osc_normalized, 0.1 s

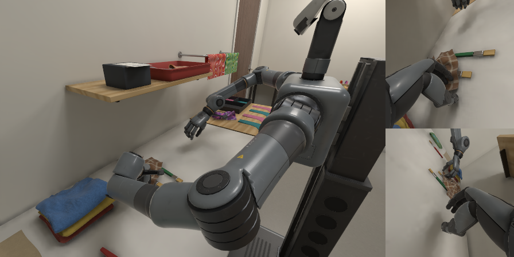R 502 -31 872, 31 9 -95, 20 97 16, 36, tips 17 21 123, 26 73 124, 6 73 125, -15 74 121. L 512 330 800, 1 -3 -100, -64 77 -4, 36, tips 17 -20 123, 26 -73 125, 6 -73 124, -15 -73 121. Base. Camera 85 688 1317, 46 -77 -43, -85 -52 2

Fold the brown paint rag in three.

[0.000, 0.000, 0.000, 0.000, 0.000, 0.000, 0.25, 0.000, 0.000, 0.000, 0.000, 0.000, 0.000, 0.000, 0.000, 0.000, 0.000, 0.000, 0.000, 0.000, 0.000, 0.000, 0.000, 0.000, 0.000, 0.25, 0.000, 0.000, 0.000, 0.000, 0.000, 0.000, 0.000, 0.000, 0.000, 0.000, 0.000, 0.000, 0.000, 0.000, 0.000]
